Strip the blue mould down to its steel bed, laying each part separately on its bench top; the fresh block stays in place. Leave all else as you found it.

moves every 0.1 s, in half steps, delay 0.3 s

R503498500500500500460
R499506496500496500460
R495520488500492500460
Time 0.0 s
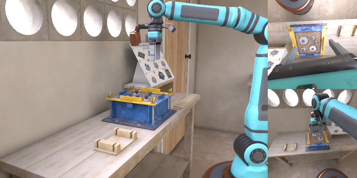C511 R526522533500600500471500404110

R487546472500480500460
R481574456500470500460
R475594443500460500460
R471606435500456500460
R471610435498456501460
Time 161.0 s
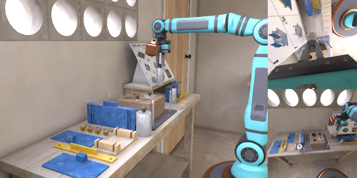C511 R541538603500600500588500453019

R516614518
R509604508
R504580502
R502556499
R500534497
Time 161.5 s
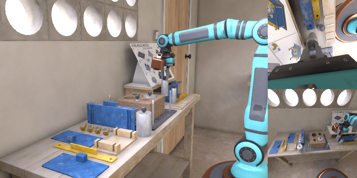C511 R548561614500600500588500453019

R502520496
hold
R502502499
hold
hold
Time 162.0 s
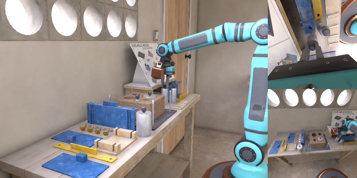C511 R549572614500600500588500453019

R502500499500500500515
hold
hold
hold
R502488499
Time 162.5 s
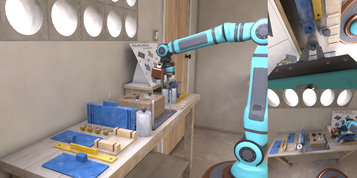C511 R549572614500600500588500453033

R502474499
R499456496
R498440491
R486438475
R471446448
R455462420
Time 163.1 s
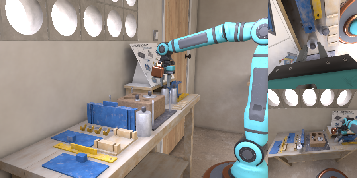C511 R549569614500600500588500453034

R444474401
R438482390
R436486386
R435488384
R435488384
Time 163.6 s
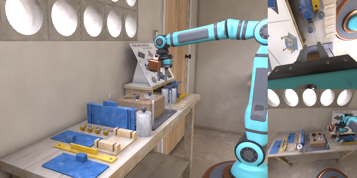C511 R542559602500600500588500453034

R432490384
R432490384
R432490384
R434490386
R434490386
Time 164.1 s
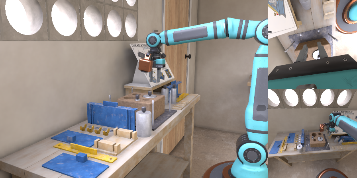C511 R528556578500600500588500453034

R434490386
R436492392
R441500400
R454518421
R469546448
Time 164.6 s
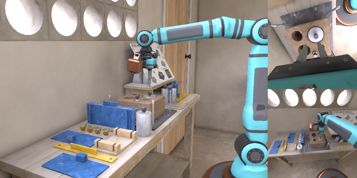C511 R515555556500600500588500453034

R485564473
R495570488
R500560497
R503544500
R501526502
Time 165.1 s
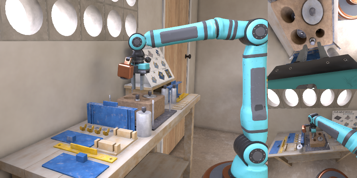C511 R504561537500600500588500453034

hold
hold
hold
hold
R503498500500500500466
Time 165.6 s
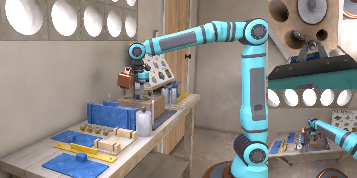C511 R504570537500600500588500453034

hold
hold
hold
R503494500
R503488500
R503480500
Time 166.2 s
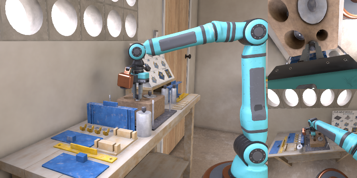C511 R504570537500600500588500453019

R501470502
R501456502
R503436500
R503420500
R503410500
R500408500
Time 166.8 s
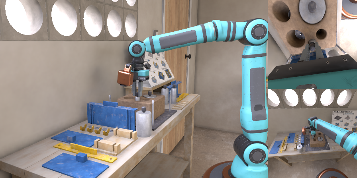C511 R504566537500600500588500453019

R500408500
R503412500
R505418503
R516432518
R535450541
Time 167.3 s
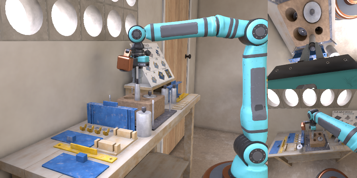C511 R504548537500600500588500453019

R556466568
R575478588
R583486600501500502500
R589496603
R590504605
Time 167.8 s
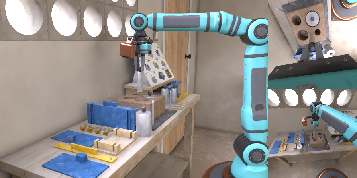C511 R508535543500600500588500453019

R590512605
R589520603
R589526603
R587534602
R586538600
